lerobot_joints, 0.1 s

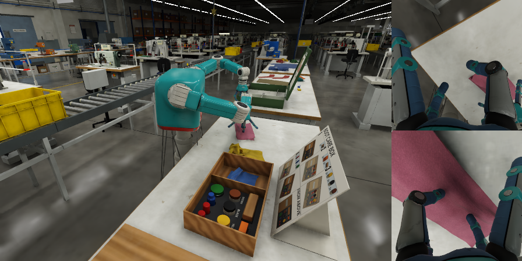R joints 76 3 -70 72 70 -90 -9, 404 85 22, 0 1 -100, 0 100 1, 56, tips 0 -35 123, 96 0 109, 0 35 123, -95 0 110. L joints 81 82 -78 118 -83 81 53, 403 333 150, 1 1 -100, 100 0 1, 48, tips 0 31 123, 94 0 111, 0 -31 123, -97 0 108. Torso joints 434. Base. Camera 220 -1206 616, -10 90 -43, 99 11 -1
{"right_j1.pos": 75.6, "right_j2.pos": 2.6, "right_j3.pos": -69.8, "right_j4.pos": 71.8, "right_j5.pos": 69.9, "right_j6.pos": -89.7, "right_j7.pos": -9.2, "right_grip.pos": 44, "right_thumb_x.pos": 0.0, "right_thumb_y.pos": -34.7, "right_thumb_z.pos": 123.1, "right_index_x.pos": 96.1, "right_index_y.pos": 0.0, "right_index_z.pos": 108.7, "right_middle_x.pos": 0.0, "right_middle_y.pos": 34.5, "right_middle_z.pos": 122.9, "right_ring_x.pos": -94.5, "right_ring_y.pos": 0.0, "right_ring_z.pos": 110.1, "left_j1.pos": 81.2, "left_j2.pos": 82.1, "left_j3.pos": -77.7, "left_j4.pos": 118.3, "left_j5.pos": -82.8, "left_j6.pos": 81.0, "left_j7.pos": 53.2, "left_grip.pos": 38, "left_thumb_x.pos": 0.0, "left_thumb_y.pos": 30.5, "left_thumb_z.pos": 122.9, "left_index_x.pos": 93.8, "left_index_y.pos": 0.0, "left_index_z.pos": 110.7, "left_middle_x.pos": 0.0, "left_middle_y.pos": -30.7, "left_middle_z.pos": 123.0, "left_ring_x.pos": -96.6, "left_ring_y.pos": 0.0, "left_ring_z.pos": 108.3, "t1.pos": 433.7, "forward.pos": 0.0, "left.pos": 0.0, "turn_left.pos": 0.0}

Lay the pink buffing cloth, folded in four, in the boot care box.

{"right_j1.pos": 75.1, "right_j2.pos": 2.5, "right_j3.pos": -70.2, "right_j4.pos": 71.5, "right_j5.pos": 69.5, "right_j6.pos": -89.2, "right_j7.pos": -9.4, "right_grip.pos": 44, "right_thumb_x.pos": 0.0, "right_thumb_y.pos": -34.2, "right_thumb_z.pos": 123.1, "right_index_x.pos": 96.5, "right_index_y.pos": 0.0, "right_index_z.pos": 108.5, "right_middle_x.pos": 0.0, "right_middle_y.pos": 34.1, "right_middle_z.pos": 122.9, "right_ring_x.pos": -97.2, "right_ring_y.pos": 0.0, "right_ring_z.pos": 107.5, "left_j1.pos": 81.3, "left_j2.pos": 82.1, "left_j3.pos": -77.7, "left_j4.pos": 118.3, "left_j5.pos": -82.8, "left_j6.pos": 81.0, "left_j7.pos": 53.2, "left_grip.pos": 38, "left_thumb_x.pos": 0.0, "left_thumb_y.pos": 30.0, "left_thumb_z.pos": 122.9, "left_index_x.pos": 96.7, "left_index_y.pos": 0.0, "left_index_z.pos": 108.0, "left_middle_x.pos": 0.0, "left_middle_y.pos": -31.2, "left_middle_z.pos": 122.9, "left_ring_x.pos": -96.2, "left_ring_y.pos": 0.0, "left_ring_z.pos": 107.9, "t1.pos": 433.7, "forward.pos": 0.0, "left.pos": 0.0, "turn_left.pos": 0.0}
